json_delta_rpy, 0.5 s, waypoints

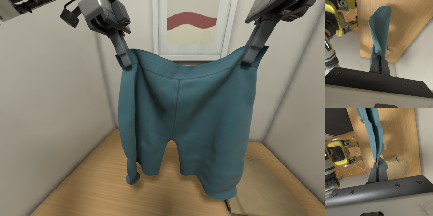R 424 -134 554, 1 26 -97, 100 -5 0, 3. L 429 152 544, -1 -37 -93, 100 -2 0, 4. Base. Head 9 23. Camera 132 14 544, 91 14 -39, 15 -99 0

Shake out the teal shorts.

{"right": {"position": {"x": -0.5, "y": -0.8, "z": -1.3}, "rotation": {"roll": 0.0, "pitch": -0.1, "yaw": 2.1}, "grip": 0.00}, "left": {"position": {"x": -3.6, "y": 3.2, "z": 8.1}, "rotation": {"roll": 1.5, "pitch": 0.2, "yaw": 0.5}, "grip": 0.05}, "base": {"forward": -0.1, "left": 0.0, "turn_left": 0.0}}
